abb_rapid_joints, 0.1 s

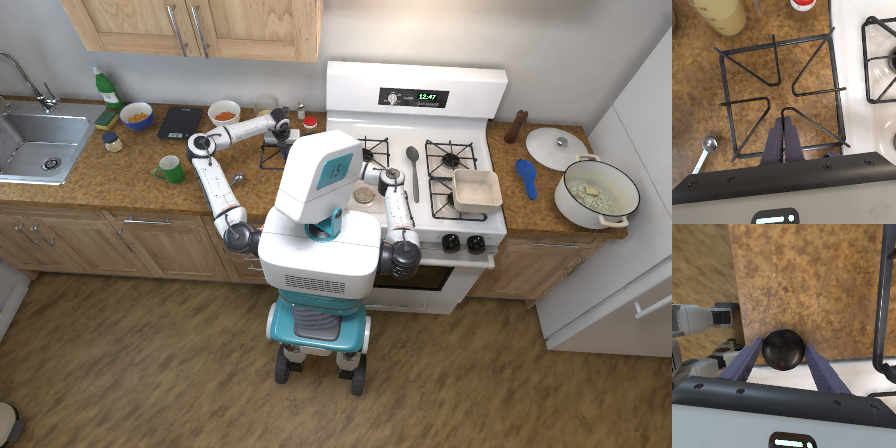R joints 86 -6 -91 73 -94 85 -4, 436 115 924, 2 5 -100, 99 -12 1, 79. L joints 117 38 -118 89 -81 71 55, 573 235 1025, 25 3 -97, 14 -99 0, 4. Torso joints 389. Base. Camera -523 -103 2216, 55 6 -83, 14 -99 2
T_ROB_R: MoveAbsJ [85.8,-5.9,-90.6,73.2,-94.5,85.5,-4.1], vmax, fine, tool0;
T_ROB_R: g_MoveTo 79.2;
T_ROB_L: MoveAbsJ [116.7,38.1,-118.2,89.1,-80.8,71.4,54.7], vmax, fine, tool0;
T_ROB_L: g_MoveTo 4.1;
Set_torso [389.3];
Set_base [0.0,0.0,0.0];

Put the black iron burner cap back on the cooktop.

T_ROB_R: MoveAbsJ [86.7,-5.1,-90.0,74.3,-93.8,86.3,-3.8], vmax, fine, tool0;
T_ROB_R: g_MoveTo 69.2;
T_ROB_L: MoveAbsJ [117.0,38.3,-118.2,89.7,-81.2,71.3,55.2], vmax, fine, tool0;
T_ROB_L: g_MoveTo 0.0;
Set_base [0.1,0.0,0.0];
